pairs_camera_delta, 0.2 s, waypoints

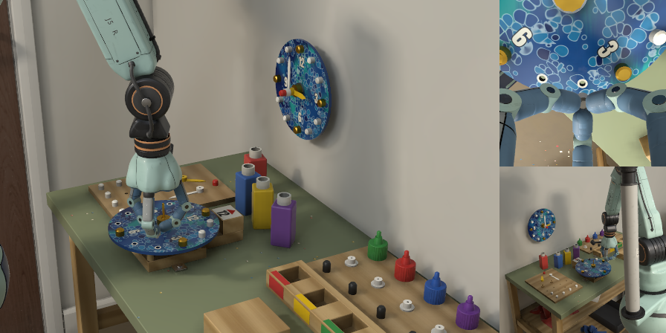R -160 112 1439, 0 91 41, 78 26 -57, 6, tips 0 -11 133, 9 7 134, -9 5 132. Base. Camera 779, 1 -91 -41

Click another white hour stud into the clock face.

position x=+0 y=+6 z=+3 grip=+5 thumb thumb_x=+0 thumb_y=+18 thumb_z=-16 index index_x=-24 index_y=-15 index_z=-25 middle middle_x=+24 middle_y=-13 middle_z=-23 | base forward=+0 left=+0 turn_left=+0.0
